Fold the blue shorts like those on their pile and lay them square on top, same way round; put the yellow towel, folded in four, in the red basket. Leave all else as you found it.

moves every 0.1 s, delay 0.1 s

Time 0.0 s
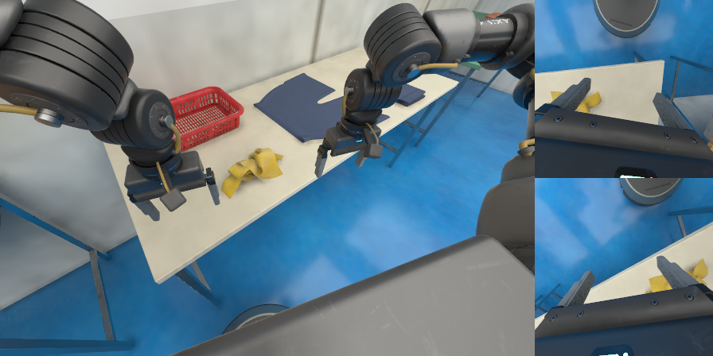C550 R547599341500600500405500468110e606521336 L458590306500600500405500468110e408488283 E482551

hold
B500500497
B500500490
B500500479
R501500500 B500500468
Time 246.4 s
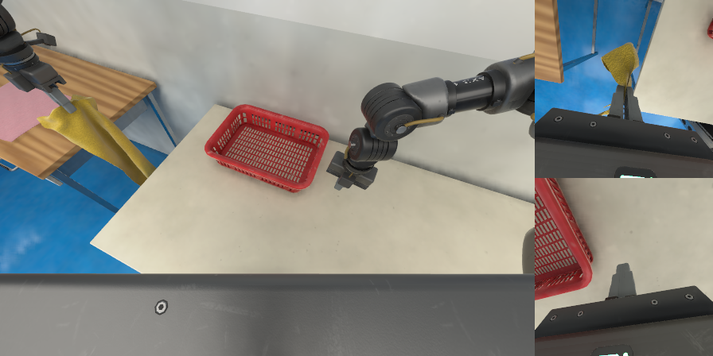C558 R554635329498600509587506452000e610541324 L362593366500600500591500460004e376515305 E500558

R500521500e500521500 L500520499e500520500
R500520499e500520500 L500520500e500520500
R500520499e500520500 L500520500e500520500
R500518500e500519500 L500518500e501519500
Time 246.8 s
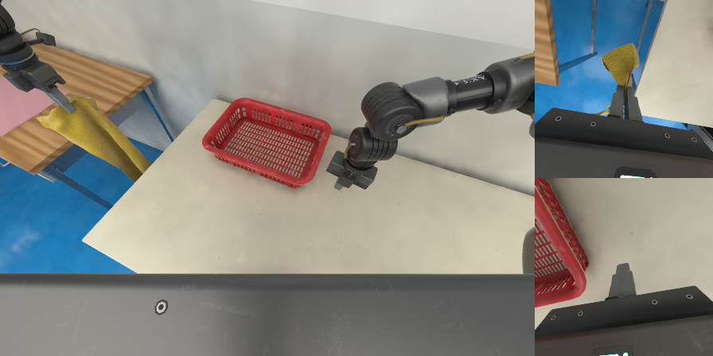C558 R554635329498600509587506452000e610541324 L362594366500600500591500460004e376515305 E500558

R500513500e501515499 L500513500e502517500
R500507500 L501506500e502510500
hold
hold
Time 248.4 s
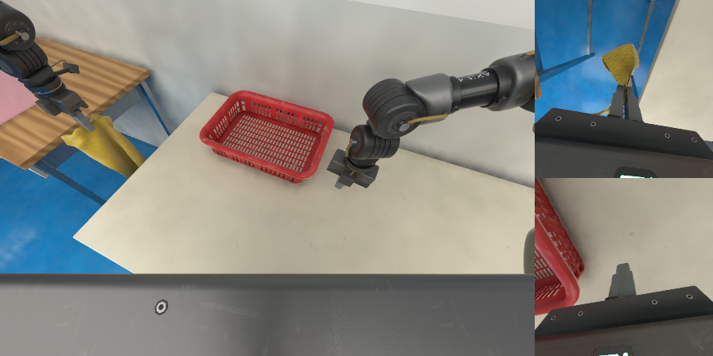C558 R554633329498600509587506452000e610539323 L363616365500600500591500460004e371530307 E500558

L511541494e492527498
L515538493e493522497
L517532493e494518497
L515524493
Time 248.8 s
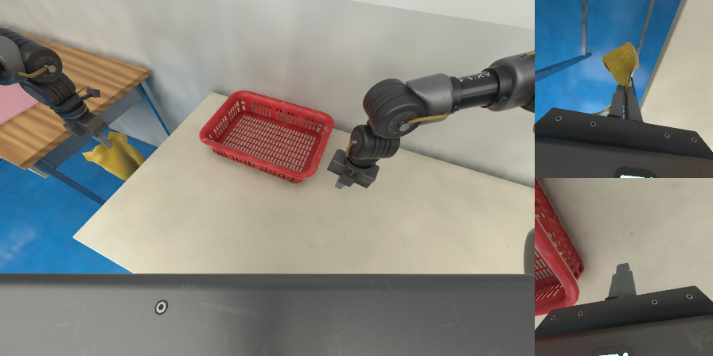C558 R554633329499600509587506452000e610539323 L368632363500600500591500460004e369540306 E500558

L509513496
hold
hold
L500499500500501500500
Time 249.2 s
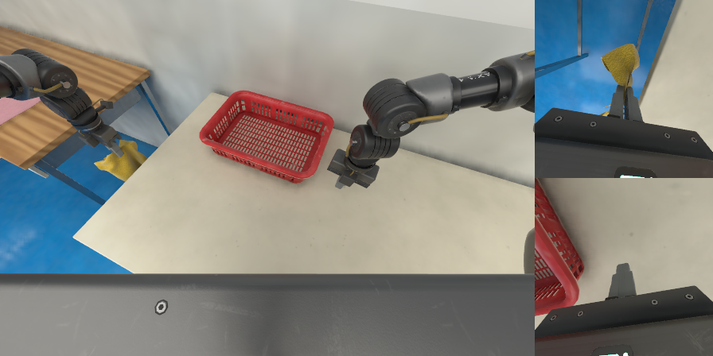C558 R554633329498600509587506452000e610539323 L371637362500600500591500460004e368542306 E500558

hold
hold
hold
hold
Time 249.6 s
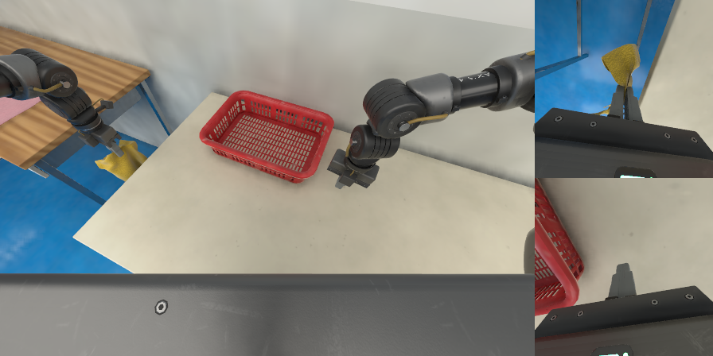C558 R554633329498600509587506452000e610539323 L371637362500600500591500459004e368542306 E500558

hold
hold
hold
hold
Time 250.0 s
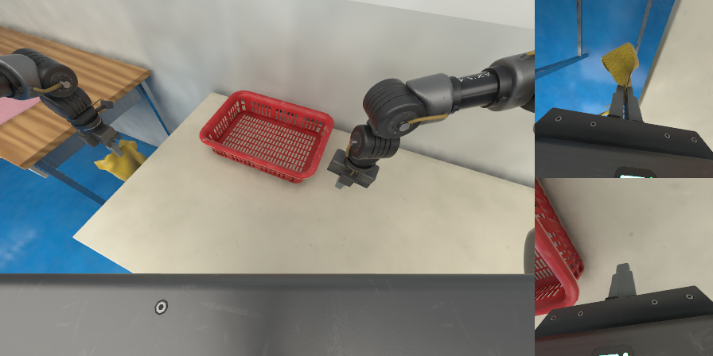C558 R554633329498600509587506452000e610539323 L371637362500600500591500459004e368542306 E500558

hold
hold
L504503498
L509507495
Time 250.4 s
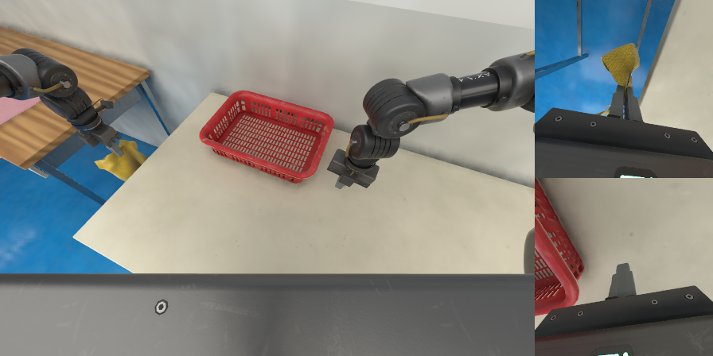C558 R554633329498600509587506452000e610539323 L371637362500600500591500459004e368542306 E500558

L515511493
L518511492
L520510491
L521507490
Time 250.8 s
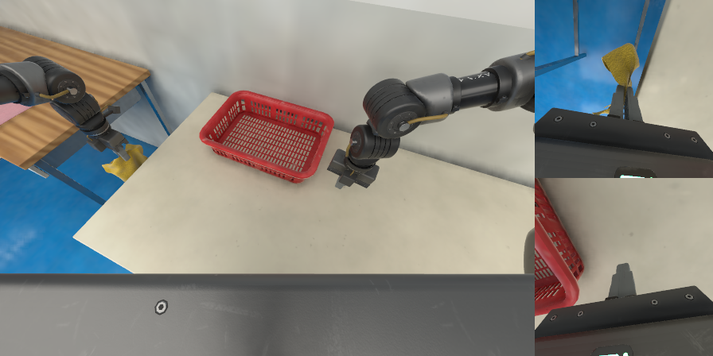C558 R554633329498600509587506452000e610539323 L377641359500600500591500459004e368544305 E500558

L522504489
L522502489
L523501489
L524500489
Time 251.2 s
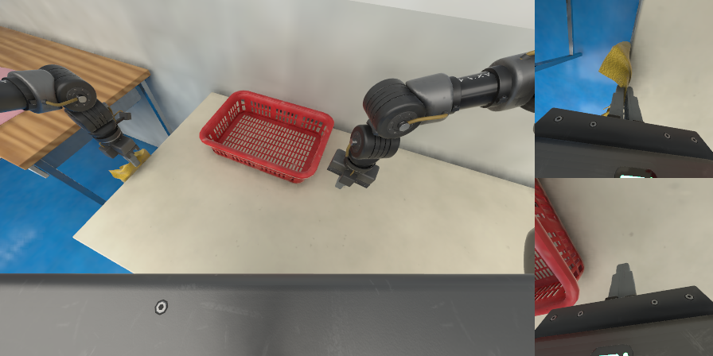C558 R554633329498600509587506452000e610539323 L386643355500600500591500459004e367544305 E500558

L524500489
L524500489
L525500489
L524500489
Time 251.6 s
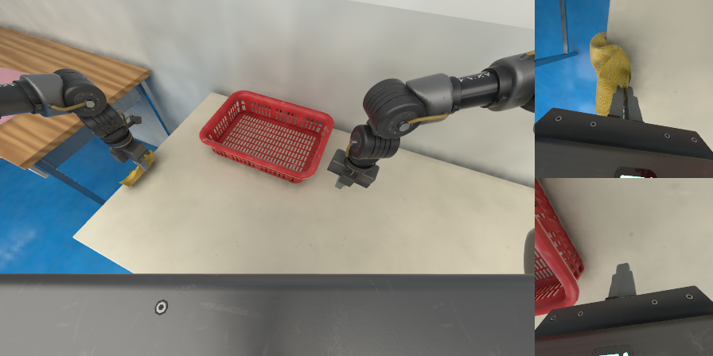C558 R554633329499600509587506452000e610539323 L396643350500600500591500459004e368545305 E500558

L524500488
L524500489
L524500489e506499506
L524500489e507497507
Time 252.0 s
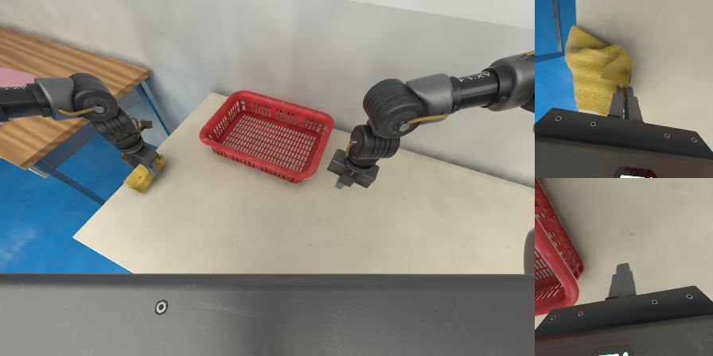C558 R554633329499600509587506452000e610539323 L406643346500600500591500459004e370545308 E500558

L523499489
L524499489
L524500489
L524500490
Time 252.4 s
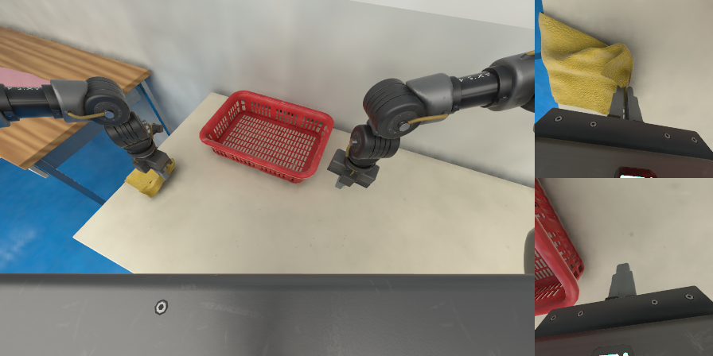C558 R554633329498600509587506452000e610539323 L416643342500600500591501459004e373545311 E500558

L524500489
L524500489
L523500489
L521500490
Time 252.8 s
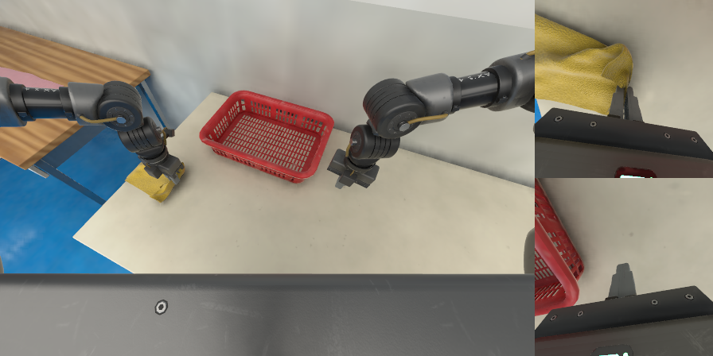C558 R554633329498600509587506452000e610539323 L425643337500600500591500459004e378546315 E500558

L518500491
L514500494
L508500496
hold
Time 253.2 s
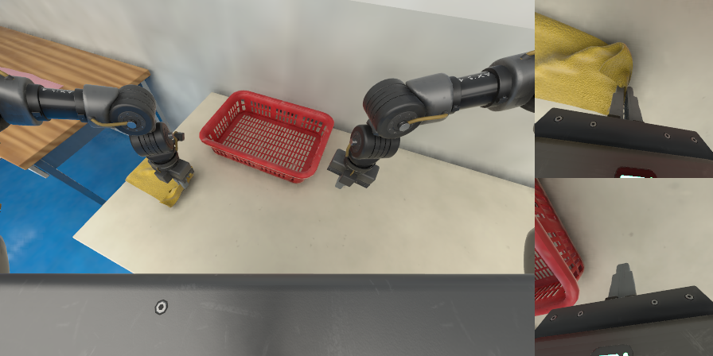C558 R554633329498600509587506452000e610539323 L432643334500600500591500459004e382546317 E500558

hold
hold
hold
hold
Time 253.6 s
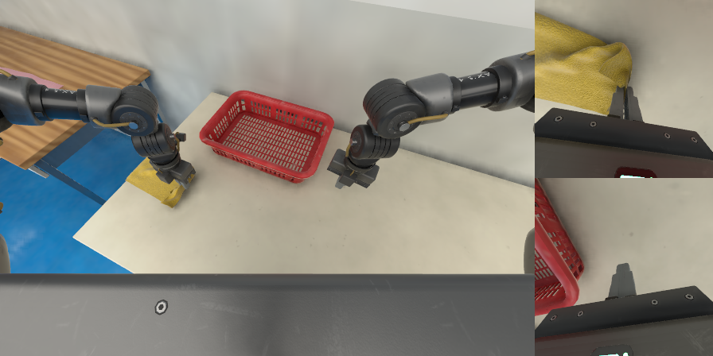C558 R554633329499600509587506452000e610539323 L432643334500600500591500459004e382546317 E500558

hold
hold
hold
hold
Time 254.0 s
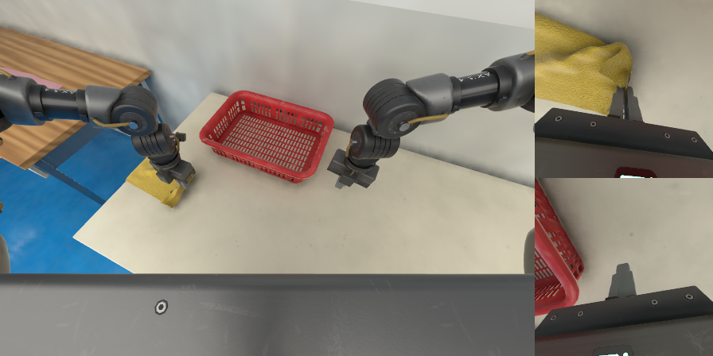C558 R554633329498600509587506452000e610539323 L432643334500600500591500459004e382546317 E500558

hold
hold
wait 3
R502499500 L507500497
R504499501499500500500 L513500494
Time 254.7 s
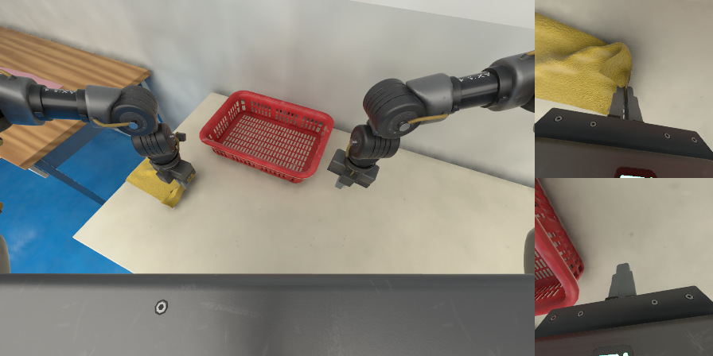C558 R554633329499600509587506452000e610539323 L433643334500600500591500459004e382547317 E500558

R507498501499499500500 L519499491
R509498501499499500500 L523499490e516499511
R509497501499499500500 L525500489e520499512
R509497502498499500500 L526500488e522501512
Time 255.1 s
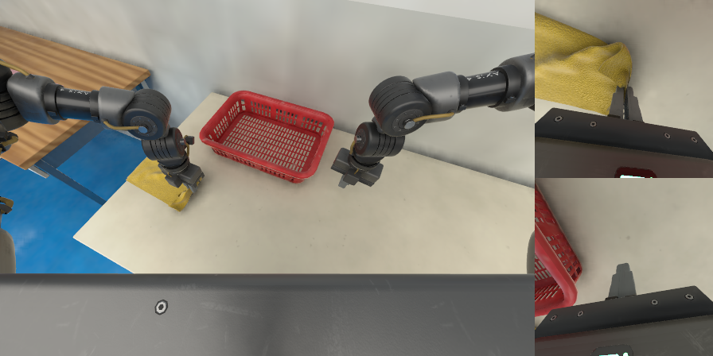C558 R557632330498600507588505453000e613538322 L442643330500600500591500459004e389547322 E500558

R509497502498499499500 L526500488e522503512
R509497502 L527500488e524501512
R508498501498499500500 L527500487
R508498501498499500500 L526500487
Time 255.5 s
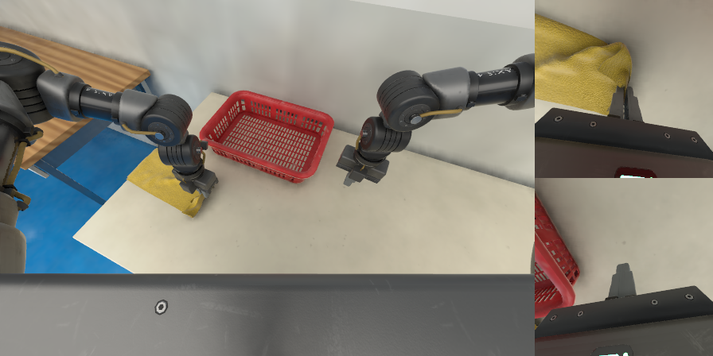C558 R561631331499600505589503454000e616537320 L453643325500600500591500459004e399547327 E500558

R508498501 L527499488
R508498501499499499500 L527500488
R508498501498499499500 L526500488
R507498501498499500500 L526500488
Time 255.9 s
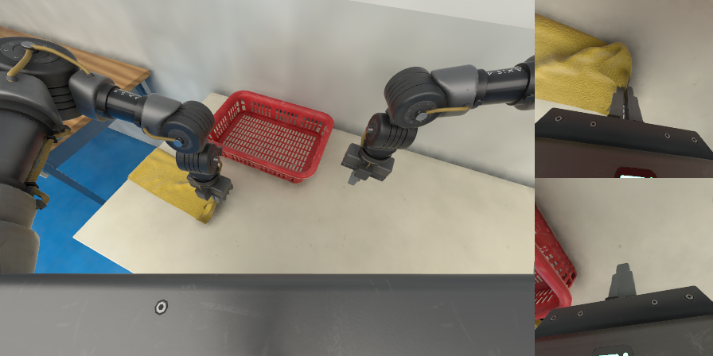C558 R564630331500600502589501455000e618537318 L464643320500600500591500459004e410549331 E500558

R507498500498499500500 L527500488
R507498500 L527500487e533494507
R507499501 L527500487e537490505
R506499501499499500500 L526499488e534491504
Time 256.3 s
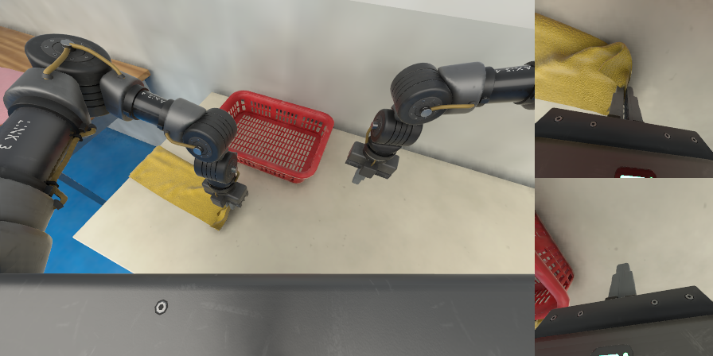C558 R567629332500600501590501456000e621536316 L475643315500600500591500459004e424547333 E500558

R506499500 L526499488e532498502
R505499500 L526500488e531501501
R505499500 L526500487
R505498501500499500500 L527500488
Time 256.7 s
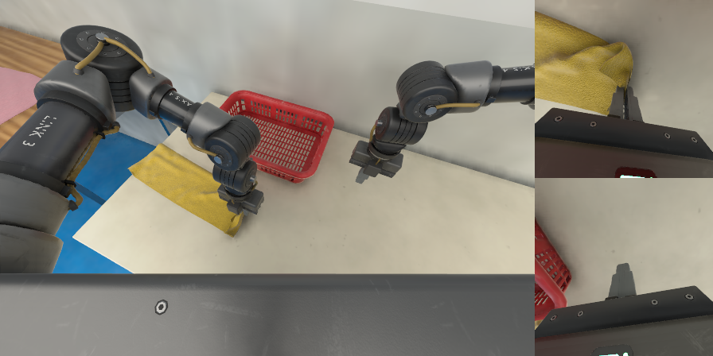C558 R569629332500600500590500456000e622536315 L485643310500600500591500459004e437547334 E500558

R505499501 L527500488
R505499501 L526500488
R504499500 L526500488
R504499500500499499500 L526500488
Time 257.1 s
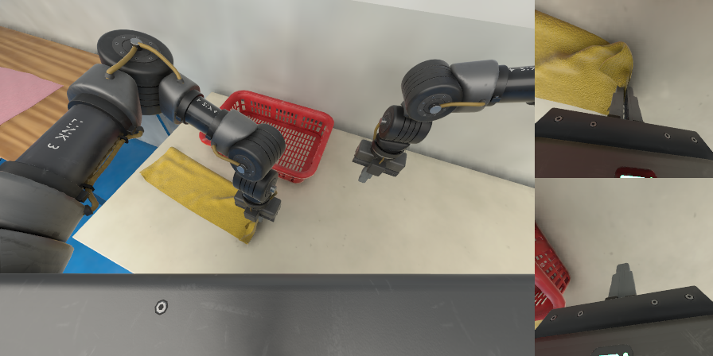C558 R571629332500600500590500457000e624536314 L496643306500600500591500459004e449548333 E500558

R504499500 L526499487
R504499501 L526499488
R504499501 L526500488
R504499500 L527500488
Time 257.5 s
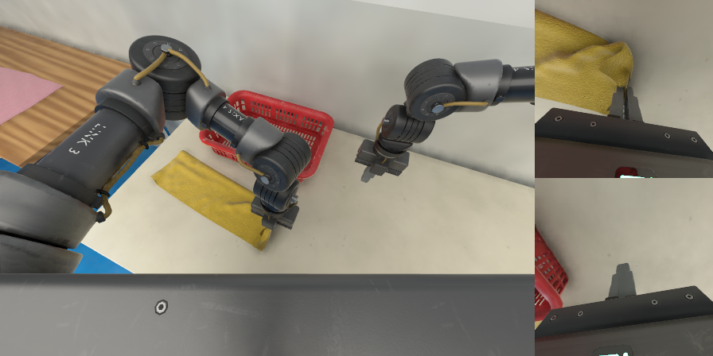C558 R573628332500600500591499458000e625536313 L507643301500600500591500459004e461549330 E500558

R503499500500499500500 L526500488
R503499500 L524500489
L520500491
R501500500 L516500492
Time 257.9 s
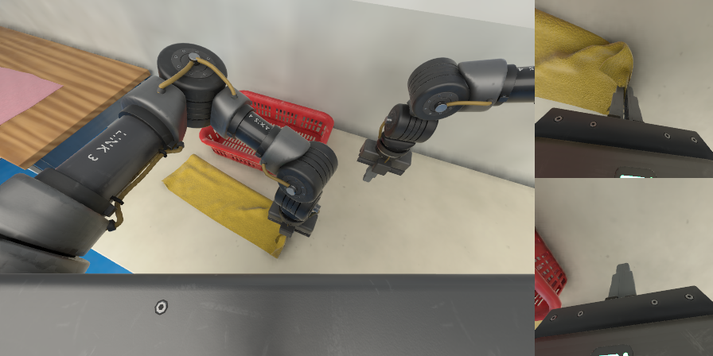C558 R574628333500600500591499459000e626535312 L517643296499600500591500459004e471550327 E500558

hold
L503500499
hold
hold
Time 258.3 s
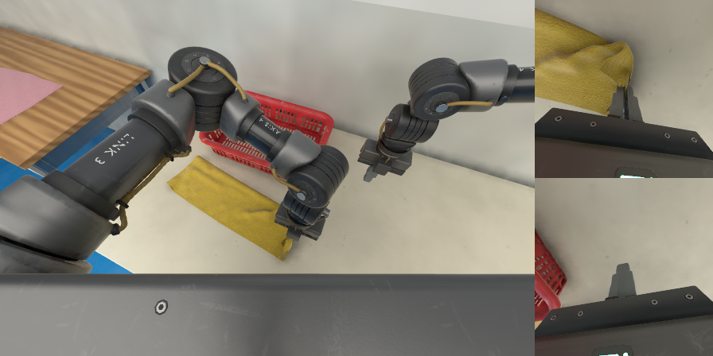C558 R574628332500600500591499459000e626536312 L519643295500600500591500459004e473550326 E500558

hold
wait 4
L495494502
L491488504
L486483507
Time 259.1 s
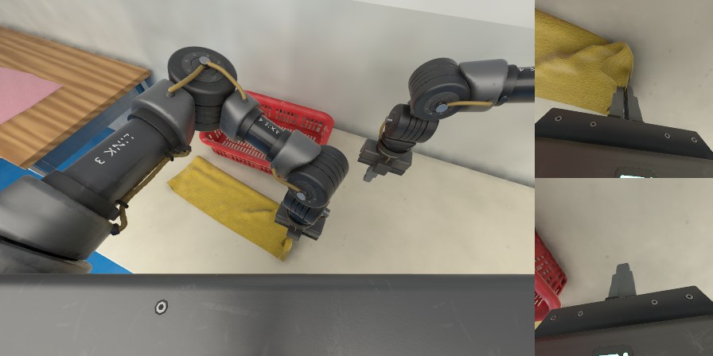C558 R574628332500600500591499459000e626536312 L518642296500600500591500459004e471549327 E500558

R499499499 L483481509e482480507
L481478511500501500500e482467505
L480477511e482464503
R500500500 L480478511e478472504
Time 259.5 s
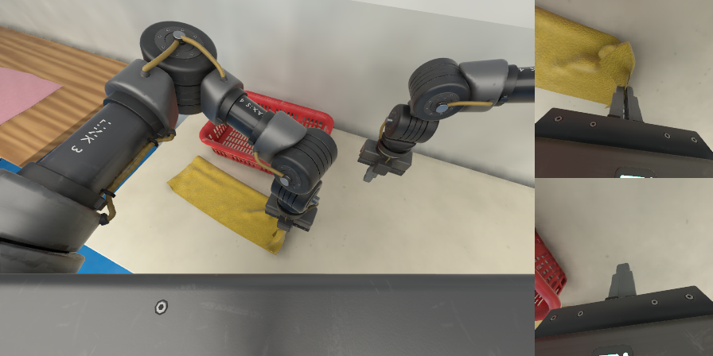C558 R574628332500600500591499459000e626536312 L511634300500600500591500458004e464537329 E500558

L480479511e474479505
L479479512500501500500
L478478512
L478477511500501500500
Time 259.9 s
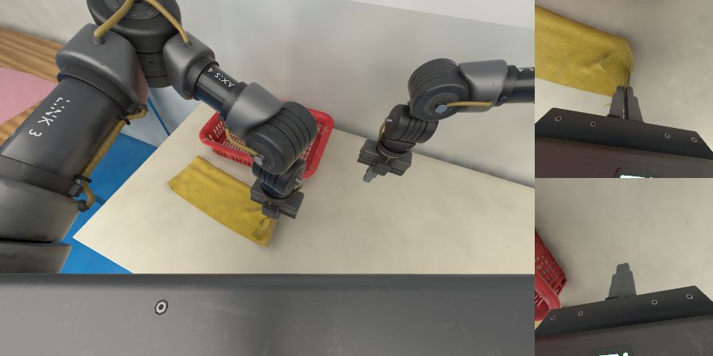C558 R574628332500600499591499459000e626536312 L503625304500600500590500457004e453529330 E500558

L478477511500501500500
L478479512
L477481513499501501500
L477484514499502501500
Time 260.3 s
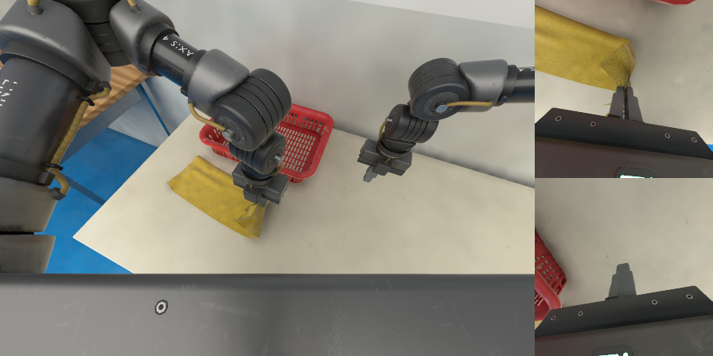C558 R574628332500600500591499459000e626536312 L494616309500600500590500456004e440522330 E500558

L476488514500502500500
L475491515500502500500
L473494516500502500500
L473495517500502500500
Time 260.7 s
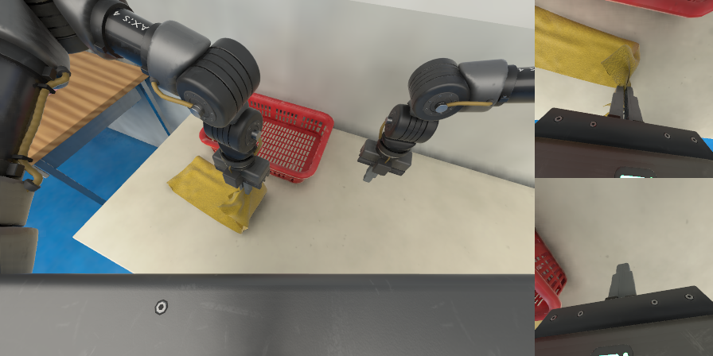C558 R574628332500600500591499459000e626536312 L484611315500600500588500453004e427519329 E500558

L472496517500502500500e469495494
L473497517500502501500
L474499517501502501500
L476504516501503500500
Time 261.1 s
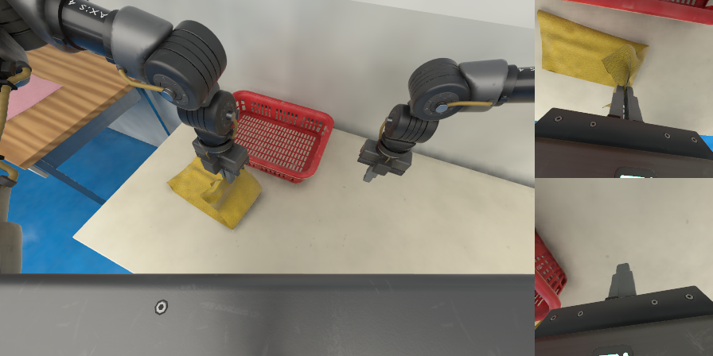C558 R574628332500600500591499459000e626536312 L473610322500600499587500450004e415518327 E500558

L475509516
L476515516500502500500
L477518516500502500500
L478521515500502500500
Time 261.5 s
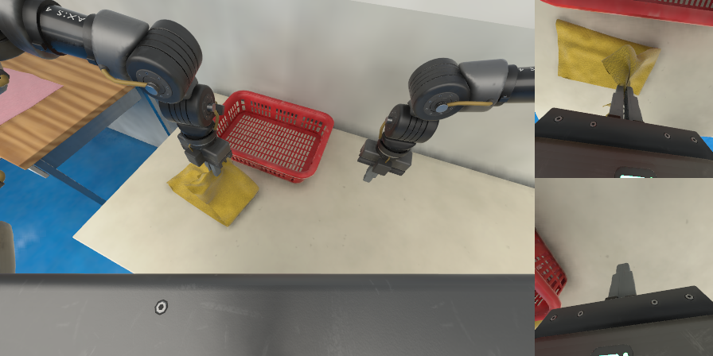C558 R574628332500600500591499459000e626535312 L463614329500600500585500447004e406523326 E500558

L478521514500502500500
L478521514
L479520514501501500500
L480520514501501500500
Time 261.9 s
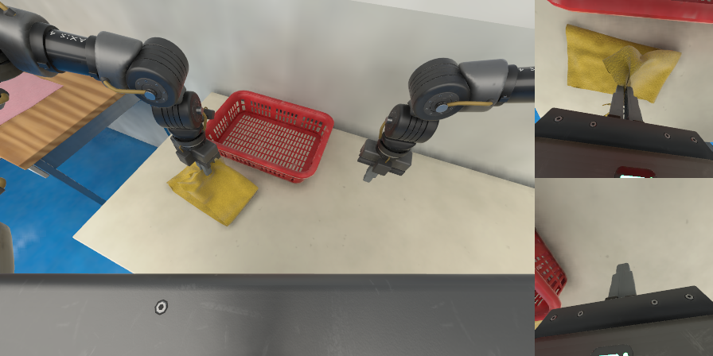C558 R574628332500600500591499459000e626536312 L454623334500600500584500445004e398530325 E500558

L481520513
L481520513500501500500e489511497
L482520512
L485517510
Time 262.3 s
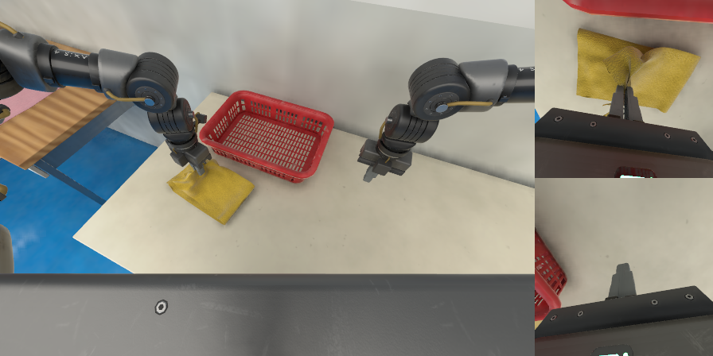C558 R574628332500600500591499459000e626536312 L446631340500600500583500444004e393535323 E500558

L488514507e493514498
L494507504e494510498
hold
hold
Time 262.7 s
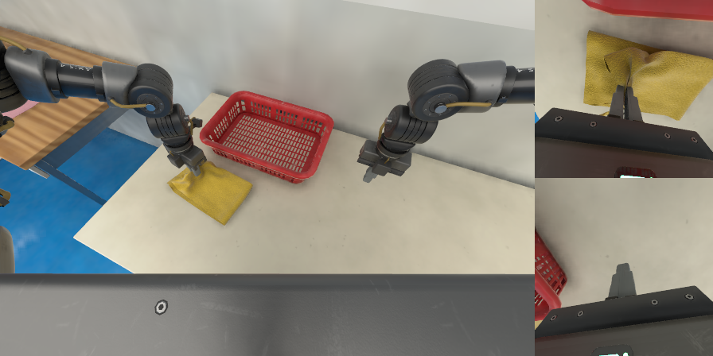C558 R574628332500600500591499459000e626536312 L442636342500600500583500444004e391539323 E500558

hold
hold
hold
hold
hold
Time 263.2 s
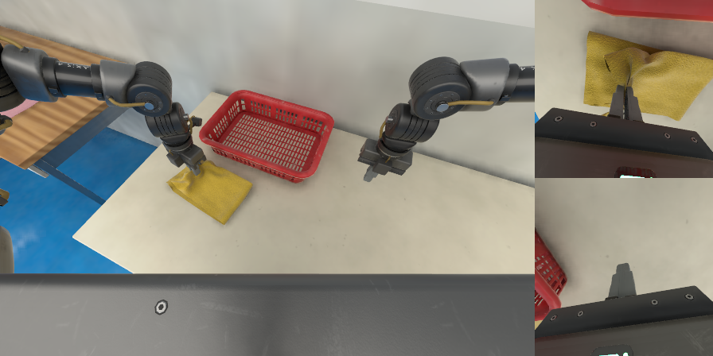C558 R574628332500600500591499459000e626535312 L442635342500600500583500444004e391539323 E500558

L497503501
L495507503
L492512505
L491514506500501500500
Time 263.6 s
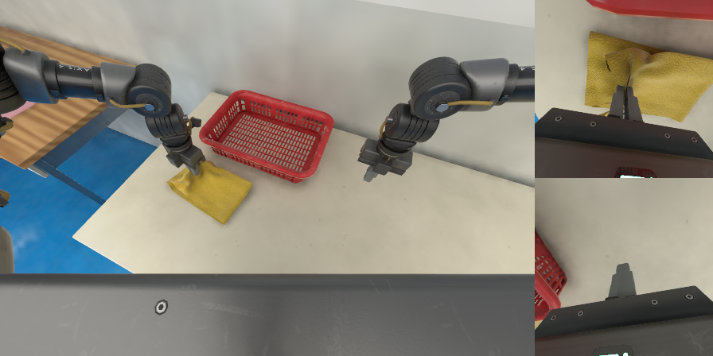C558 R574628332500600500591499459000e626535312 L440638343500600500583500444004e390540322 E500558

L491515505
L491514505
L492512504
L494509503
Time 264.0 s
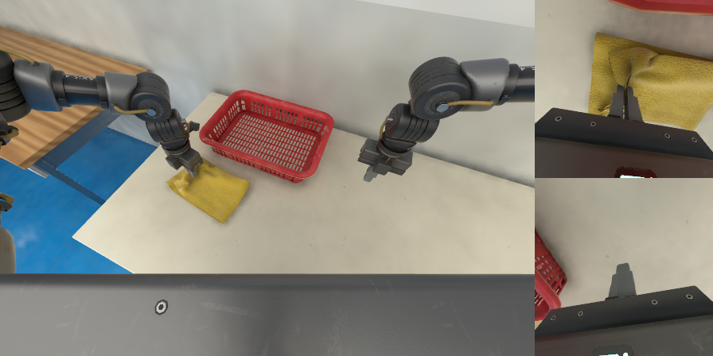C558 R574628332500600500591499459000e626535312 L436644345500600500582500443004e389544322 E500558

L497505502
hold
hold
hold
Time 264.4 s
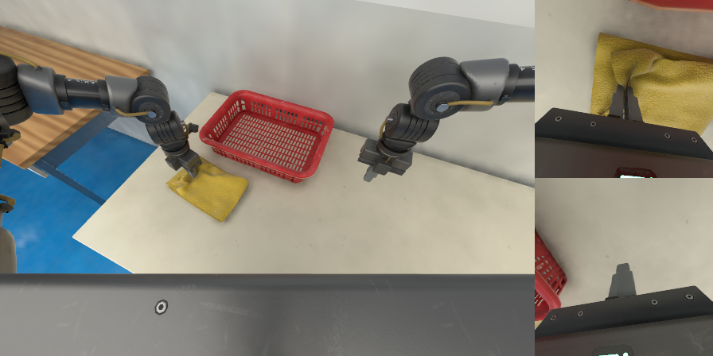C558 R574628332500600500591499459000e626535312 L436645346500600500582500443004e389545322 E500558

L500500500500500500540
L497500502499500499540
L493500504498500497540
L491499506498500497540
L491499506498500497540
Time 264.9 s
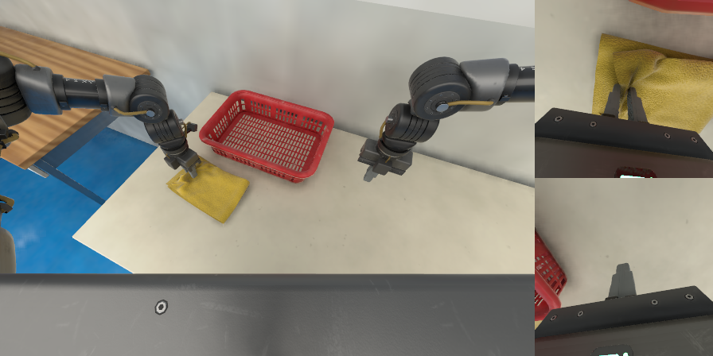C558 R574628332500600500591499459000e626535312 L434645347503600498582497444029e386545320 E500558

L492499506498500497530
L492499506498500497500
L495499504499500498500
hold
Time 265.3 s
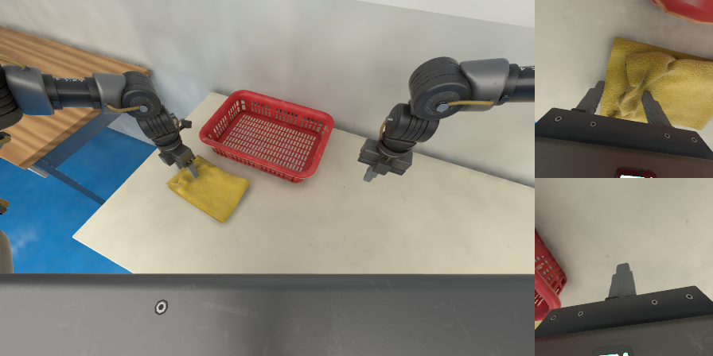C558 R574628332500600500591499459000e626535312 L430645350507600495582492444066e384545319 E500558

hold
L500500499
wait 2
L500503499
L501505499
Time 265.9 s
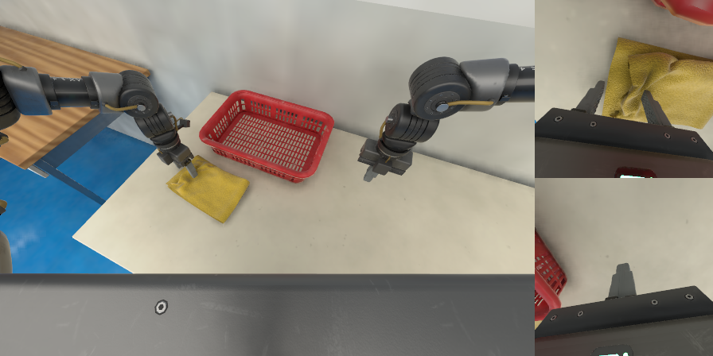C558 R574628332500600500591499459000e626535312 L430645350507600495582492444066e384546319 E500558

L502507499
L503506499
hold
L501502499
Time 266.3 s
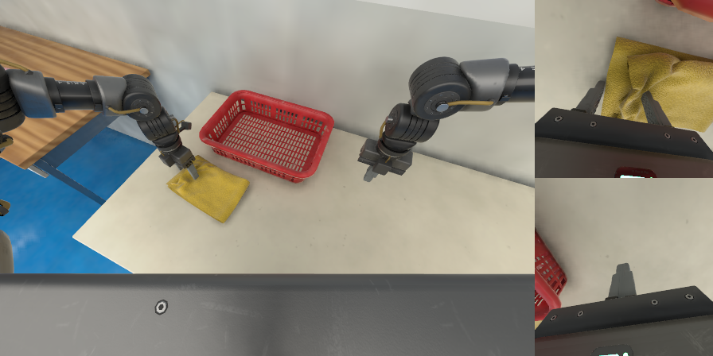C558 R574628332500600500591499459000e626535312 L431647349506600496582492444066e385547319 E500558

L501502499499500499500
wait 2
L502502498499500499490
L503502498499500499490
L504503497499500499490
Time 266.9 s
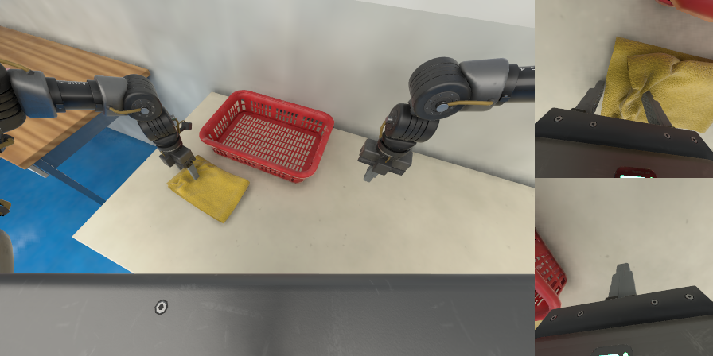C558 R574628332500600500591499459000e626535312 L431647349506600496582492444058e385547320 E500558

L504502497499500499490
L504502497499500499490
L503502497499500499490
L502502498499500498497
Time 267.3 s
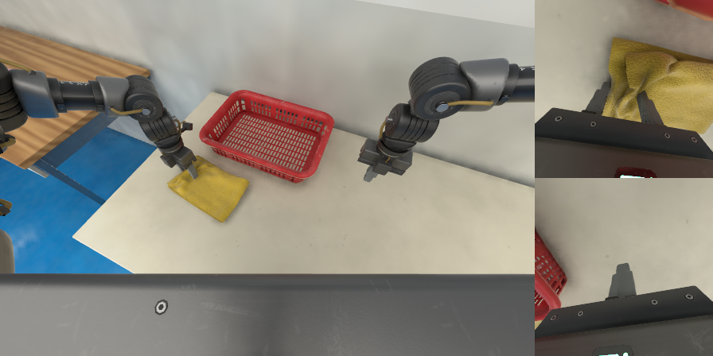C558 R574628332500600500591499459000e626535312 L432647349506600496583493444049e385547320 E500558

hold
hold
hold
L502502498499500500490
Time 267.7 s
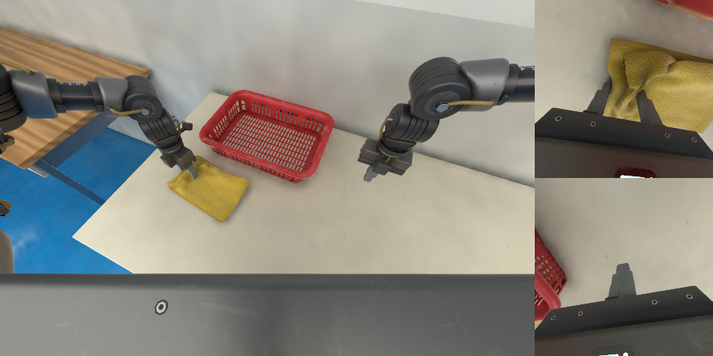C558 R574628332500600500591499459000e626535312 L432647349507600496583492444046e385547320 E500558

L503502497499500500490
L504502497500500499490
hold
L503502498
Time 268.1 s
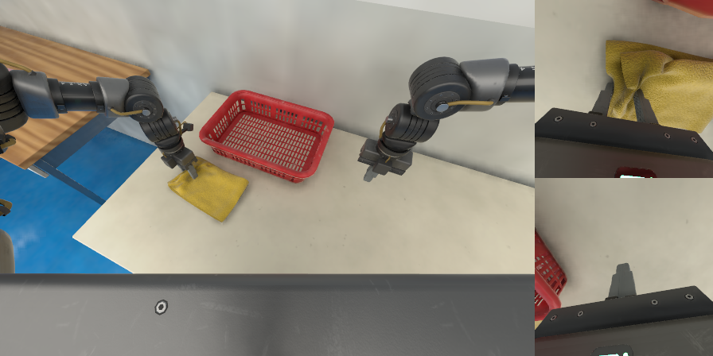C558 R574628332500600500591499459000e626535312 L433647348507600496583492444035e385547320 E500558

hold
hold
hold
hold
hold
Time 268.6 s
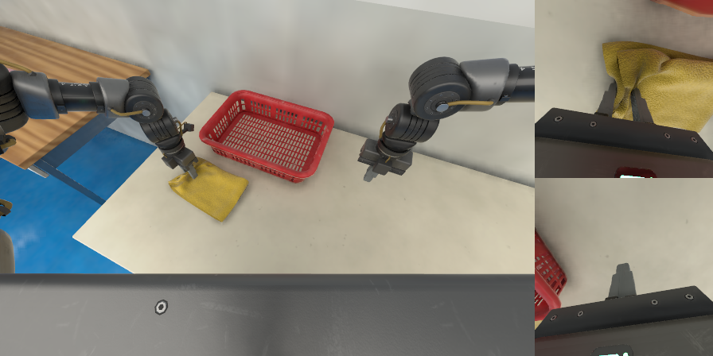C558 R574628332500600500591499459000e626535312 L433647348507600495582491444027e385547320 E500558

L500500500
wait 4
L500501500500500500490
L501501499500500500490
L502501498500500500490
L502501498500500500490
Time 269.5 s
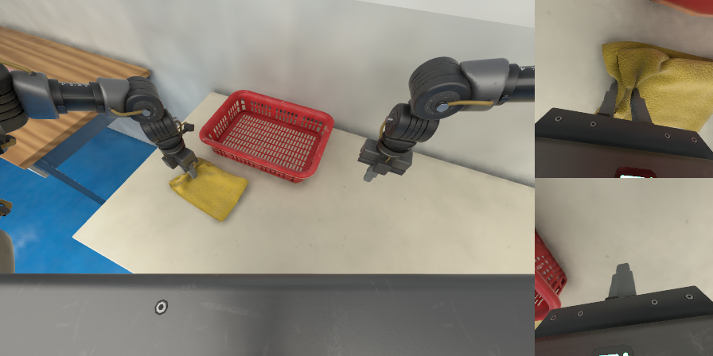C558 R574628332500600500591499459000e626535312 L434647347508600495582491444018e385547320 E500558

L501501499500500500491
L500501499500500500491
L500501499500500500492
L500502499500500500495
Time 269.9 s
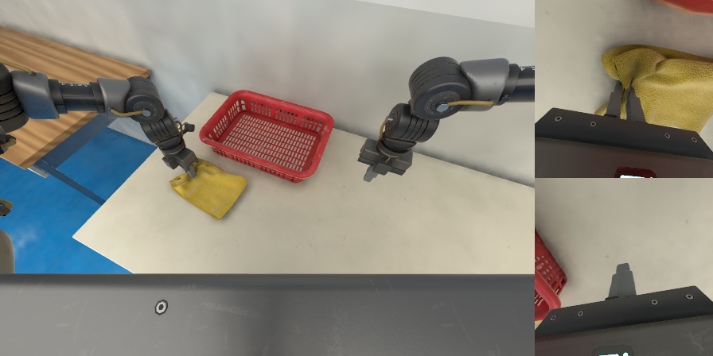C558 R574628332500600500591499459000e626535312 L434647347508600496582491444008e385547320 E500558

hold
hold
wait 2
L502494499500499501500
L505486498
